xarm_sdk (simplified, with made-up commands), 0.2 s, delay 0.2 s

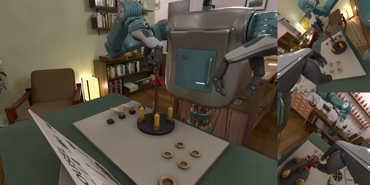R 416 -3 250, 0 0 -100, 7 100 0, 5, tips 15 32 124, 16 61 125, 6 43 74. L 404 270 234, 0 0 -100, -42 91 0, 36, tips 15 -21 124, 24 -72 125, 7 -72 125. Base. Camera 842 392 382, -63 -69 -36, -74 68 -2
right.set_servo_cartesian([416.3, -3.3, 249.9, -179.9, -0.2, 176.1])
right.set_gripper_position(47)
right.move_thumb(15.3, 32.1, 124.2)
right.move_index(15.6, 61.5, 125.3)
right.move_middle(5.9, 43.5, 74.1)
left.set_servo_cartesian([403.7, 270.4, 234.2, 180.0, 0.0, -155.1])
left.set_gripper_position(320)
left.move_thumb(14.9, -21.0, 124.0)
left.move_index(23.8, -72.1, 125.0)
left.move_middle(6.6, -72.1, 124.8)
base.move(0.0, 0.0, 0.0)

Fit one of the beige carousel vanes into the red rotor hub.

right.set_servo_cartesian([416.2, -3.3, 249.6, -179.9, -0.2, 176.1])
right.set_gripper_position(0)
right.move_thumb(15.3, 37.2, 124.2)
right.move_index(16.8, 53.8, 125.4)
right.move_middle(5.8, 43.5, 74.3)
left.set_servo_cartesian([403.7, 270.4, 234.1, 180.0, 0.0, -155.1])
left.set_gripper_position(324)
left.move_thumb(15.0, -20.9, 124.5)
left.move_index(23.6, -72.1, 125.5)
left.move_middle(6.6, -72.3, 124.7)
